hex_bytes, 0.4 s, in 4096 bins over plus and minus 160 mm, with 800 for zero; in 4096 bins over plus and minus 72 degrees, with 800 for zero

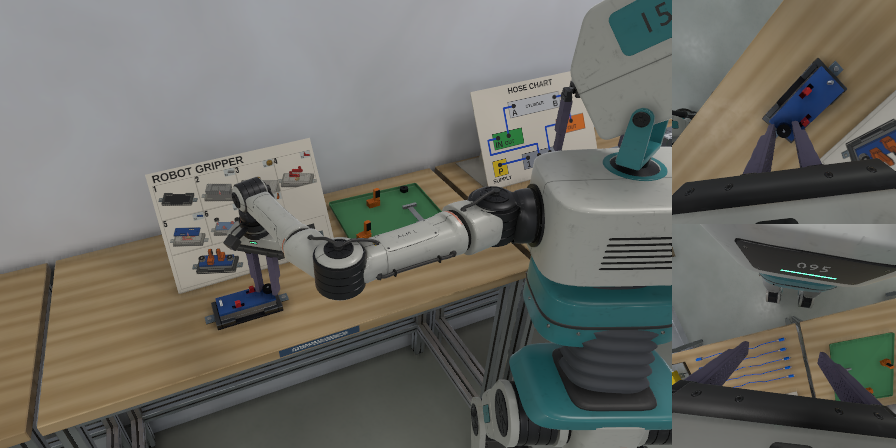R 528 547 1012, 0 100 0, -100 0 3, 128. L -205 818 891, 0 100 1, -95 0 31, 31. Base. Camera 868, -3 59 81, 100 5 0

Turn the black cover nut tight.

8008008008008008000008038007FE7F8800677FFD800800800
